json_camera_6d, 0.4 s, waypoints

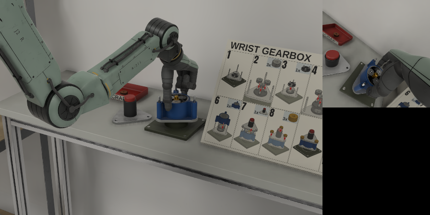R 45 -26 1566, 1 91 41, 49 -36 79, 52, tips 20 8 149, 19 105 150, 8 54 76, -14 52 68. Camera 708, 0 -91 -41
{"arm": {"position": [0.045, -0.026, 1.566], "rotation": [-0.873, -0.198, 0.445, 0.487, -0.365, 0.794], "gripper": 0.052, "thumb": [0.020, 0.008, 0.149], "index": [0.019, 0.105, 0.150], "middle": [0.008, 0.054, 0.076], "ring": [-0.014, 0.052, 0.068]}}

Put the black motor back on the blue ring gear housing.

{"arm": {"position": [0.034, -0.072, 1.552], "rotation": [-0.873, -0.198, 0.445, 0.487, -0.366, 0.793], "gripper": 0.052, "thumb": [0.019, 0.010, 0.149], "index": [0.019, 0.103, 0.150], "middle": [0.008, 0.052, 0.090], "ring": [-0.013, 0.048, 0.079]}}
